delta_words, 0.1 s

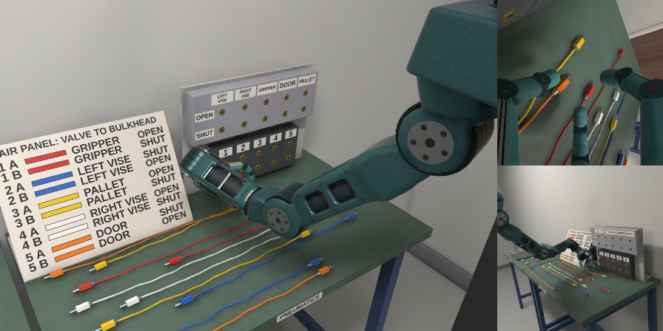R 16 673 1030, 69 56 46, 71 -42 -57, 54, tips 0 -35 152, 30 17 152, -30 17 152. Base. Camera 739, 2 50 86, 100 -5 0

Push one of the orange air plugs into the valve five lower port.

R right 2 down 18 away 1 tipaway 0t500500500i500500501m500500501 B500500500
